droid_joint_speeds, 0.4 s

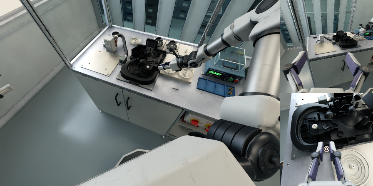R joints 126 46 106 91 -25 15, 585 -376 942, 61 47 -63, 58 -81 -4, 15. L joints 130 47 90 64 -68 34, 617 360 1129, 51 -86 -7, -86 -50 -6, 96. Torso joints 718. Camera 119 -27 1516, 49 -21 -85, -39 -92 0

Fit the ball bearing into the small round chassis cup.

[-0.09, -0.30, -0.34, -0.17, 0.05, 0.52, 1.00, 0.01, 0.01, 0.01, -0.01, 0.01, 0.00, 0.00, 0.000]
